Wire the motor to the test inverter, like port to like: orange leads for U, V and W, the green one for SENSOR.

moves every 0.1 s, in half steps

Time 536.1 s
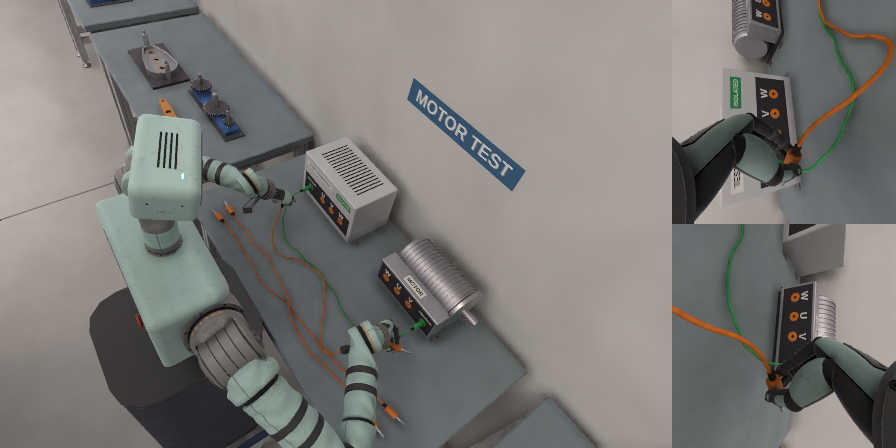C551 R574774369551584481528505596011t512521605i518545606m503546606e532724284 L493774488505583555401496515012t512476604i518452606m504451605e398731490

R465488577496462500500 L547488457502536504500
R465496579498464500500 L549494457502536502500
R465500581498464502500 L549500457502536502500
R463500582498462502500 L549502455502536502500
R463500582498462500500 L549500455502536502500
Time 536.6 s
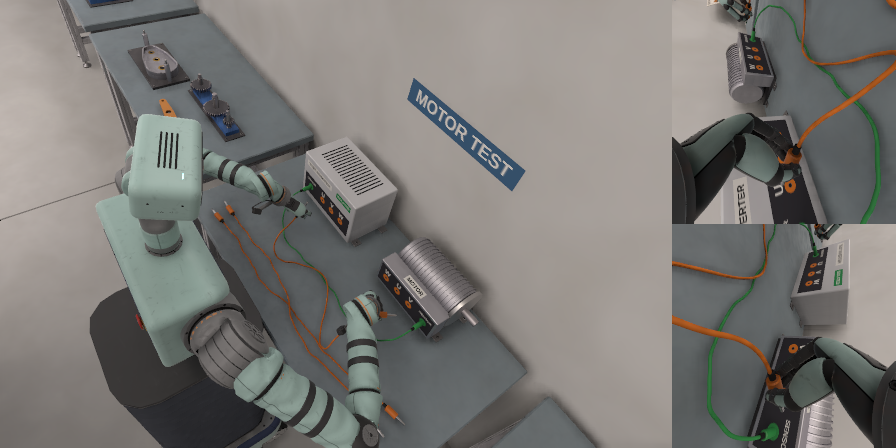C551 R564773392555583497492509599011t512521605i518545606m503546606e539727298 L508773476520583553412492547012t512476604i518452606m504451605e411730492

R465502581498464500500 L549500457500536502500
R470504573498464500500 L546506463500534502500
R477508566498464500500 L542510470502532502500
R488518551496468502500 L534518482502530504500
R500526536496472502500 L529526495502528504500
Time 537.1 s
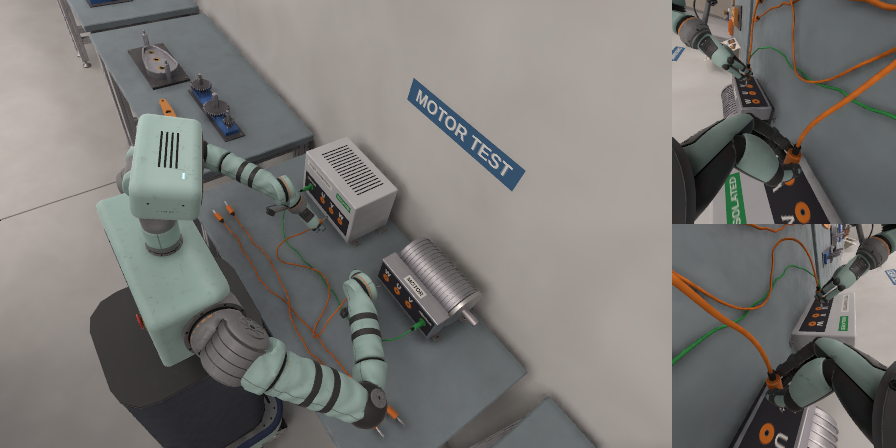C551 R558777412554583513460512591011t512521605i518545606m503546606e544726314 L521777467533583545432488572012t512476604i518452606m504451605e424728492

R509528523498476500500 L522528504502524502500
R513526513498480500500 L515526510500518502500
R511518505498486500500 L509518507500512502500t503482495
R506510503500492500500t503517496i498488495m501494497 L506508505502508500500t503484495i499510496m500505498
R502504500t502514496i498489496m501495497 L502504500t503487497i499508497m500504499
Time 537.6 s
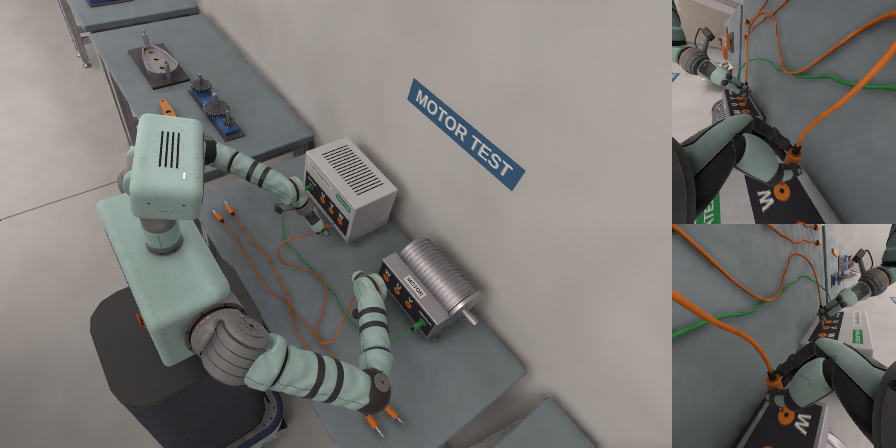C551 R561783417551584520445514583011t512521605i518545606m503546606e545725319 L525783469539583540445486582012t512476605i518452606m504451605e429726492

L498498498
Rt502516496i499490496m500496498
Lt502487496
hold
hold
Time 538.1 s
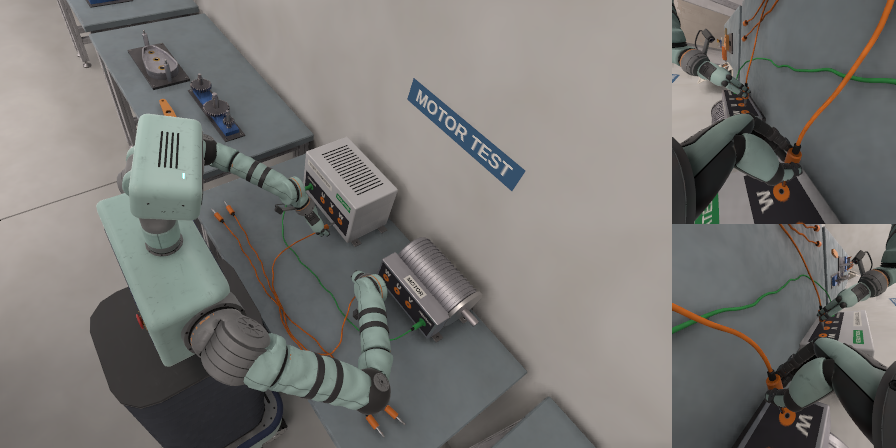C551 R561784416551584520445514583012t512521605i517546606m504545605e545725319 L525784469539583540445486582012t513476605i517451606m504451606e430726492

hold
hold
L498498496
hold
hold
hold
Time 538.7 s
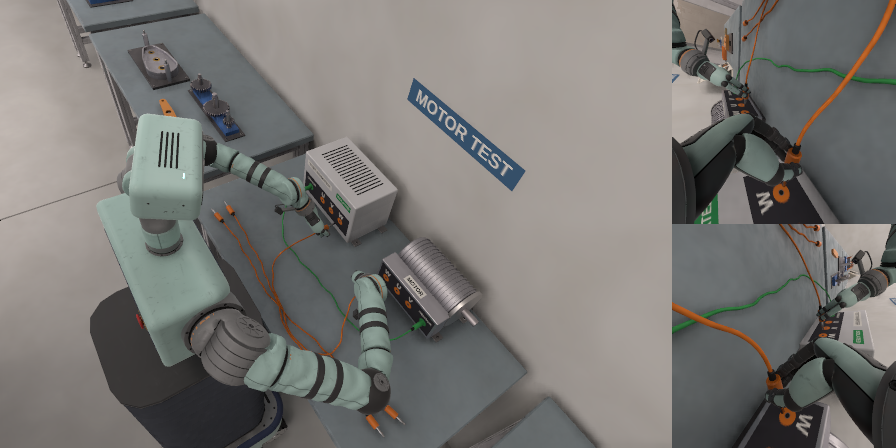C551 R561784416551584520445514583012t512521605i517546606m504545605e545725319 L526784469539583540445486582012t513476605i517451606m504451606e430726492

R500496502500496498500 L502496502498502504500
R503496506500494498500 L506496505497504506500
R507498509502494498500 L511496507498504504500
R509498509502494498500 L513494510496502504500
R511496507 L513494510
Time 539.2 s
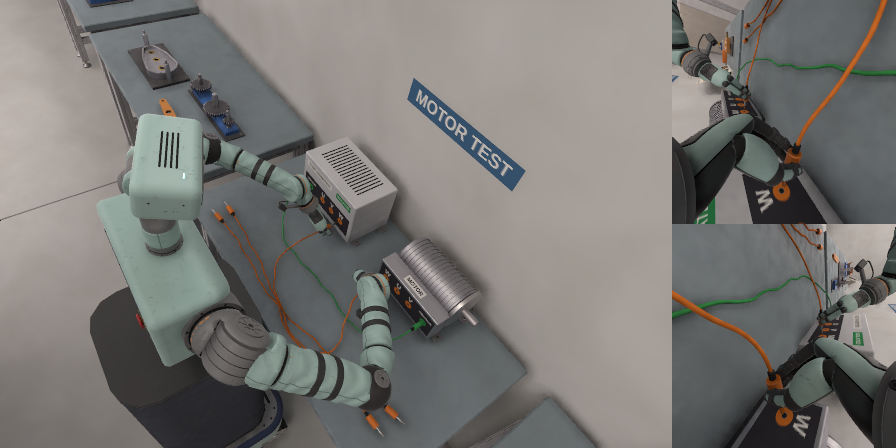C551 R563784419551583523442514580012t513521605i517546606m504545605e546724321 L528784470537585537447486584012t513476605i517451606m504451606e433724492

R511496507500498500500 L511496509
R508496505t501516496 L508496505
R504496502 L506496503
hold
R498496500
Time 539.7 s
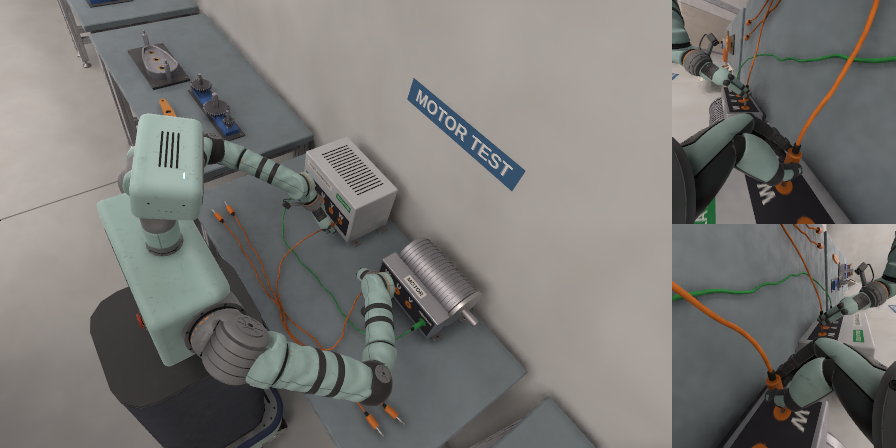C551 R565784420551583524441514580012t512521605i517546606m504545605e546724323 L530784472536586537447486584012t513476605i517451606m504451606e435723491

Lt500487496
hold
Rt501518495i500489496m500495498 Lt501485495i500510496
R500498500t502526491i499483493m500493496 L500496502t502477491i499515493m500507496
R504498502t502529489i499481492m500491496 L504496504t503474490i499517493m500508496
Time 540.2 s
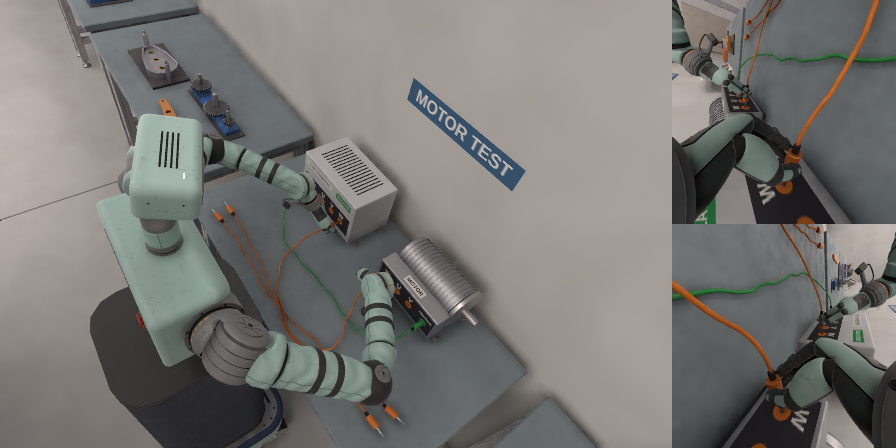C551 R565784420551583524441514580011t512521605i519545606m503545605e546724323 L530783472536586537447486584012t512476604i518451606m504451606e435723491

R509496505i497481491 L508498505i499517493m500509496
R513498508t503530488i496480490m501491495 L511498507
R513498510t503529489i497481491 L513498510
R515498510t503532487i497479490m501490495 L515500512t502473488i496517492
R517500512t503535484i497477488 L519500514t502470486i495519490m501509495
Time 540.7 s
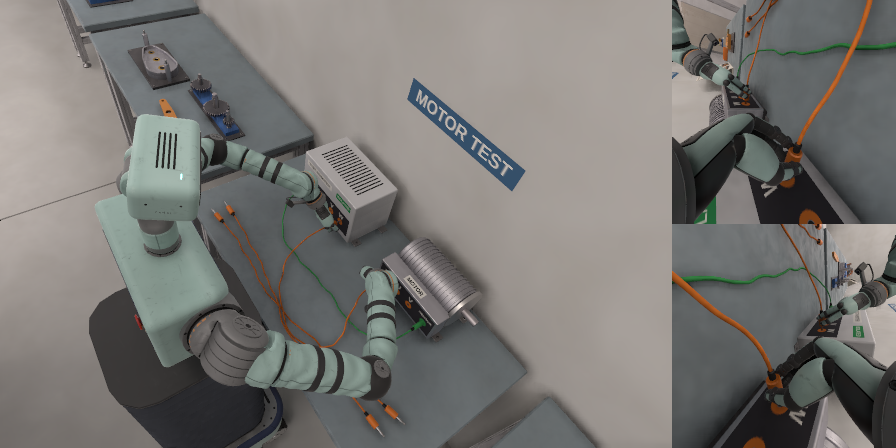C551 R568784422551583524441514580010t513522605i518545606m503545605e547723326 L533784474537586537447486584011t514475604i521452606m503452605e438723490

R519500512t503538482i497475486m502488494 L519500512t503467484i495521489m501510495
R523500513m503488493 L519498514t502467483i496524487m500511494
R526500515t502537482 L522500519
R525502515 L524500519t502467484
R521502510 L521500514
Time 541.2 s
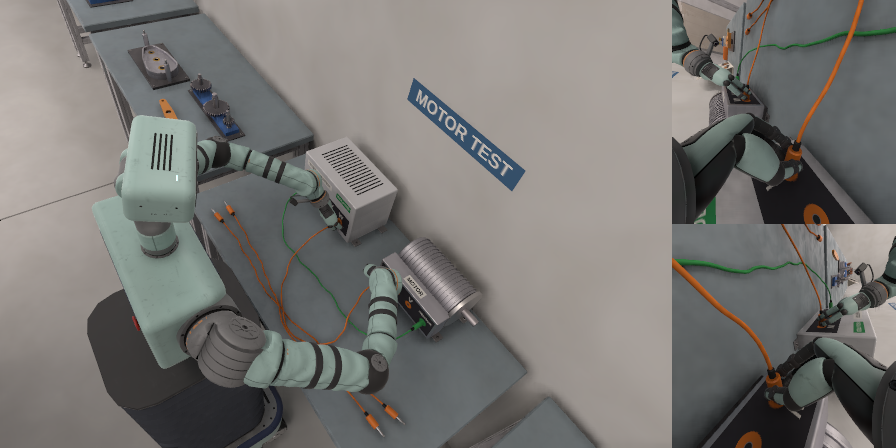C551 R571784424551583524441513579010t515522605i518545606m501544604e546724330 L536784476537586537448486584010t516474604i520451606m502452605e441723489

Rt503537483i497474486m503490495 L513500511502500500500
R515500508
hold
R513502506
Rt500536483m500488494
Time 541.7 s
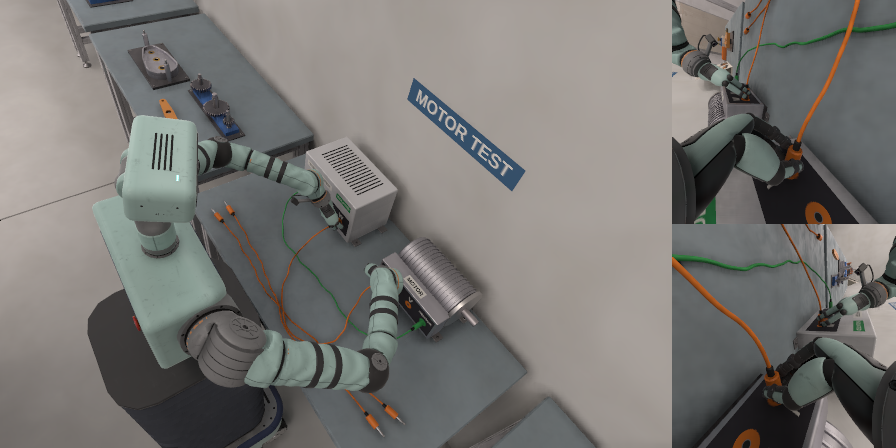C551 R571784424551583524441514579010t517522605i519545606m505545605e546723331 L537784476536585537448486584010t516474604i520451606m502452604e442723489

R508502503 L505498507
R504500500 L502498502
R500498500 L496498498
R496496498 L492498495
R496496498
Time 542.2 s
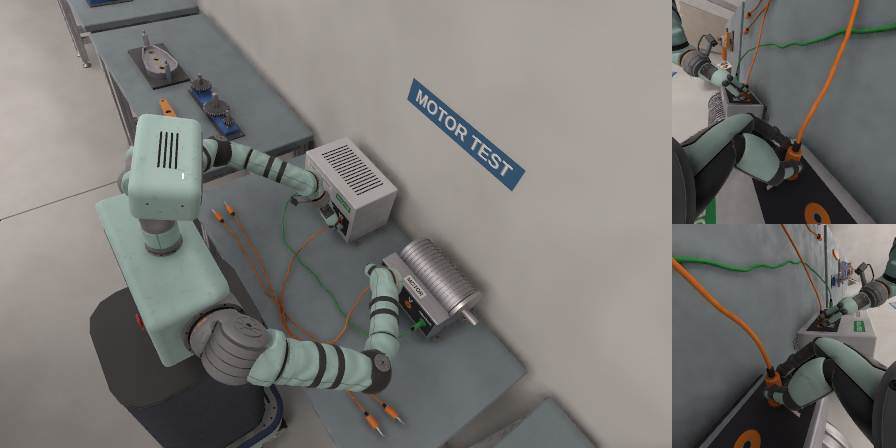C551 R571784424551583524441514579010t516522605i518545606m501544605e547723329 L536784476536585537448486584010t515475604i519451606m501452604e440723490

L494496495t500473488i497520491m502509496
Lt500476490i497518492m502508497
Lt501474489
Rt500528489i497479490m503491495 Lt501478492i496516493m501507497
Rt500510498i499493498m501497499 L496496496t500492498i494506498m500502499
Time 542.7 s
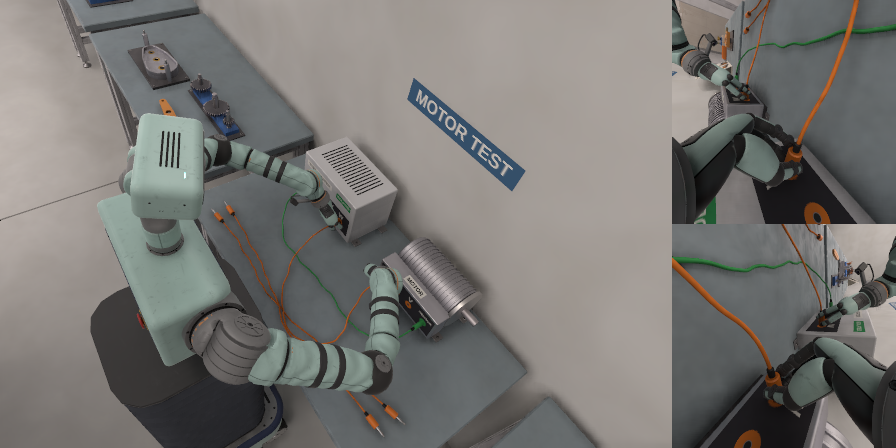C551 R571784424551583524441514579010t516522605i518545606m501544605e547723329 L536784476537585537447486584011t514475604i523452606m502452605e440723490

R498496500t500499500i500501500m500501500 Lt500499500i497498500m499499500
R500496500t500499500i500501500m499501500 L500496498t501501500i499498500m500499500
Rt500499500i500503500m499502500 L500496500t501501500i500498500m500498500
Rt500499500i500506501m499503500 L500496500t501501500i500498500m500497500
R500496500t499497499i500508499m499507500 L500494500t500504499i500493499m500493499
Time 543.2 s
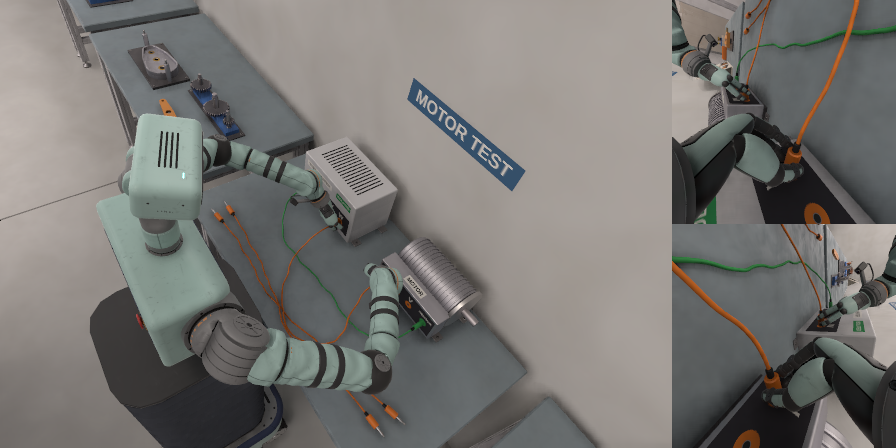C551 R571783424551583524441514580015t516519605i518547607m500546605e547723329 L536783476536585537448486584016t514478605i520448606m502449605e440723490

R498492498500502500500t498493499i500516498m501514500 L496492498500498500500t499509500i499488499m501488500
R492486495500504500500t498489499i499518497m500515500 L492488495500496500500t499513500i498485499m501485500
R487478490502508500500t498487500i499519499m502517500 L487478490500492498500t499515500i499484500m501484500
R484470484504514498500t498490500i500513500m502515500 L479468490500486496500t499509500i499490500m501489500
R479464470506518497500t499495500m503510500 L465464490499480494500
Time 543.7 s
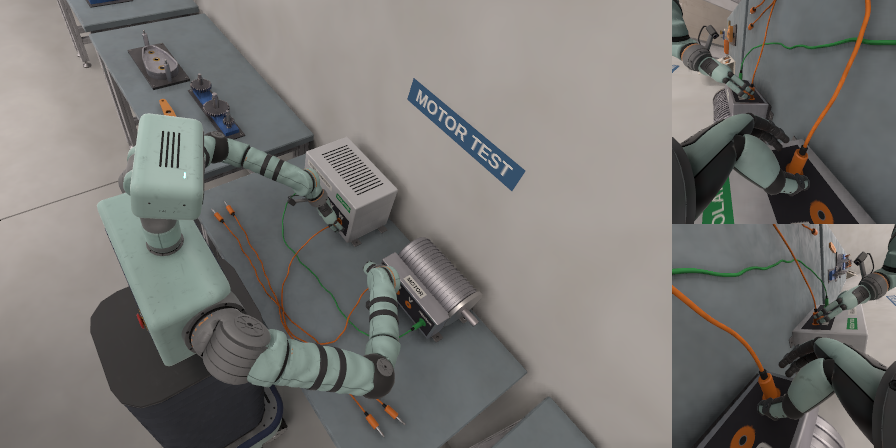C551 R570779423553582521446513583051t513505604i518571605m501568605e547722325 L534779475535585540442486580051t513493604i518429605m503430605e437721492

R479464455510522497500t499500500i500502500 L452466495499476490500t500501500
R481472439516524498500t500502500 L440472499502472486500
R484480426519526496500 L429478504502470486500
R487482418521526494500t500501500 L425484508500470484500
R489486414521526494500 L424488512500470482500
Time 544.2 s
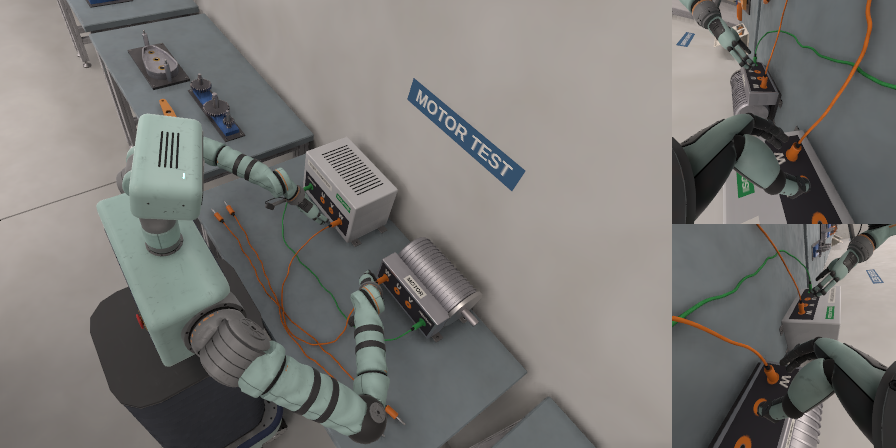C551 R565772405560577520467501595054t513506604i518573605m504573605e541726303 L517772475534581548422495562054t513494604i518428605m503428605e417725494

R489492414519528496500 L426490514500468484500
R489496416516530498500 L426494512499466488500
R491500420512532499500 L430500512499466490500
R493504423510534501500 L432504513499466492500
R493506423510534503500 L434506513497466494500
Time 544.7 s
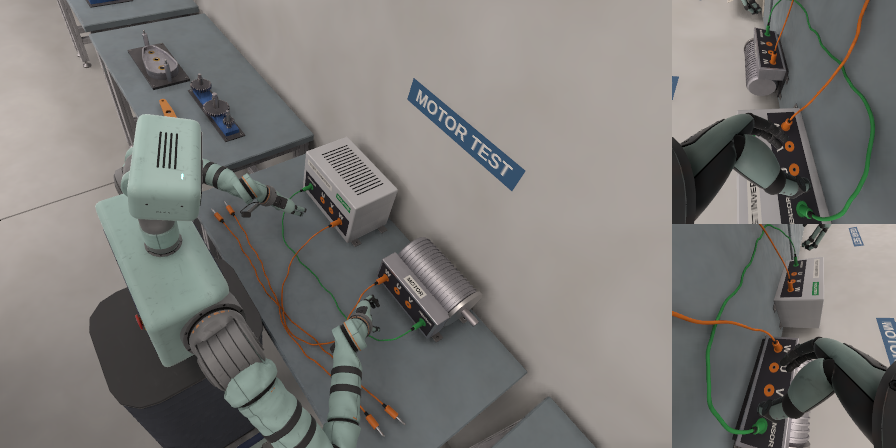C551 R563771383565574513495487599054t513506604i518573605m504573605e524734282 L497771479527578557407506535054t513494604i518428605m503428605e396732488

R491506422508534503500 L434508511497466494500
R491508422508534505500 L434508511497464494500
R491508422508534505500 L434508511497464494500
R492510425506534505500 L434510511498464496500
R494512429502536504500 L436512513498464498500
